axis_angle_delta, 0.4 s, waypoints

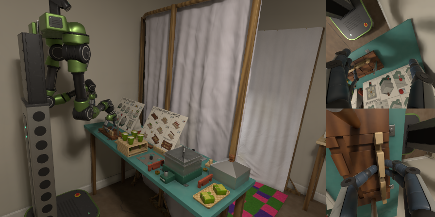R 405 33 852, -20 1 -98, -98 0 20, 14, tips 0 -16 145, 12 15 146, -12 15 146. L 351 254 1003, 0 0 -100, 57 82 0, 126, tips 0 75 145, 12 -74 147, -12 -74 147. Base. Camera -301 -1420 1436, 65 72 -23, 75 -66 6

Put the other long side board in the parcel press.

right position: 1.3 -1.7 8.3; rotation: -0.21 -0.17 -0.96 5.9; gripper: 5.4; thumb: 0.0 -2.0 0.0; index: 0.0 1.9 0.0; middle: 0.0 2.0 0.0
left position: 0.0 0.0 0.0
base: 0.0 0.0 0.0
